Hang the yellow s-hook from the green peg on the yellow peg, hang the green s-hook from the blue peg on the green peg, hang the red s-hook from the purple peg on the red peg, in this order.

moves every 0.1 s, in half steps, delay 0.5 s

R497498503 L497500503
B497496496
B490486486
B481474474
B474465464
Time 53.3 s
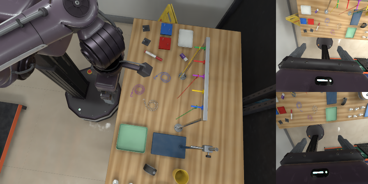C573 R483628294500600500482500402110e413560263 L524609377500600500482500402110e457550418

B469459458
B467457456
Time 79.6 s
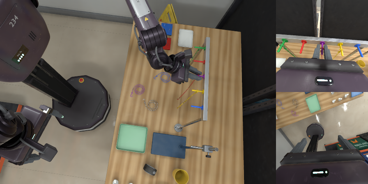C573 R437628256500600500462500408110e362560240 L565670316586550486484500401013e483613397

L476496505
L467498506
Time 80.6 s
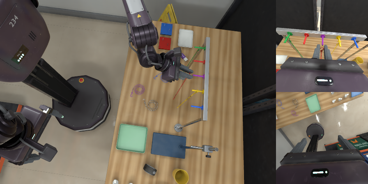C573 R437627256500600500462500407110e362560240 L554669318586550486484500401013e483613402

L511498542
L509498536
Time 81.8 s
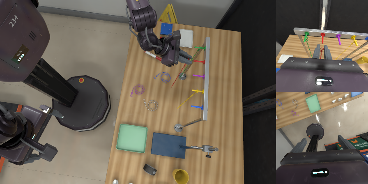C573 R437628256500600500462500408110e363559240 L557669333585550486484500401013e479612416

hold
hold
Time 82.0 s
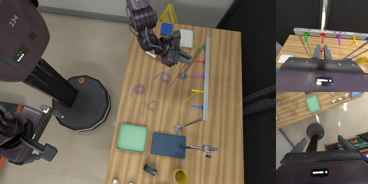C573 R437628256500600500462500408110e363559240 L557669333585550486484500401013e479612416

hold
hold
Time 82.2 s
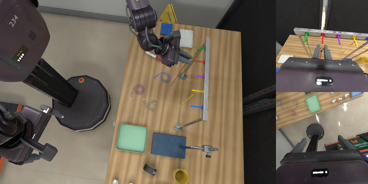C573 R437627256500600500462500407110e363559240 L557669333585550486484500401013e479612416

hold
L502498499
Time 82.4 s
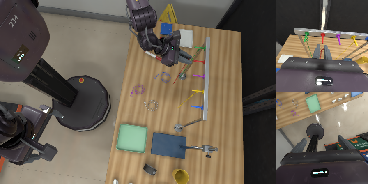C573 R437627256500600500462500407110e363559240 L557669333585550486484500401013e479612416

L506498498
L513498498
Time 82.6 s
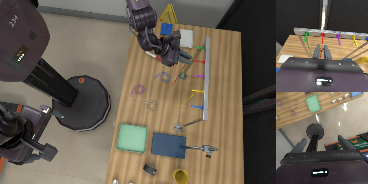C573 R437627256500600500462500408110e363559240 L557669333585550486484500401013e479612416

L518498497
L522498496
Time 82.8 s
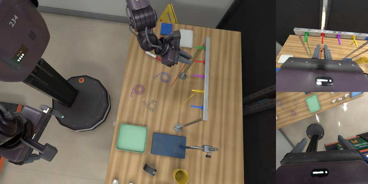C573 R437627256500600500462500408110e363559240 L557669333585550486484500401013e479612416

L525498497
L525498497
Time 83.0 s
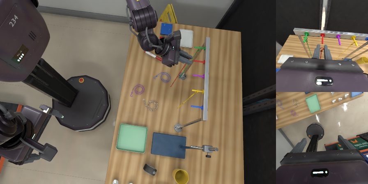C573 R437627256500600500462500408110e363559240 L557669333586550486484500401013e479612416

L522498496
L516498498
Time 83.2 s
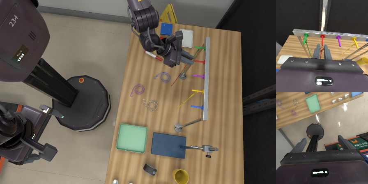C573 R437627256500600500462500408110e363559240 L560669333585550486484500401013e479612415

L510500500500500500517e502494486
L504500502e503498490
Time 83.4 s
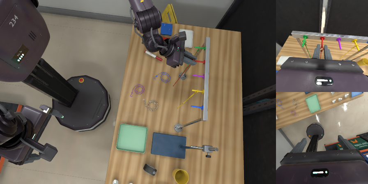C573 R437628256500600500462500408110e363559240 L563669332586550486484500401013e480612414

Le499500496
L498498501
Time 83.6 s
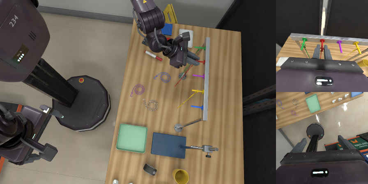C573 R437628256500600500462500408110e363559240 L566669332585550486484500401013e480612412

hold
hold
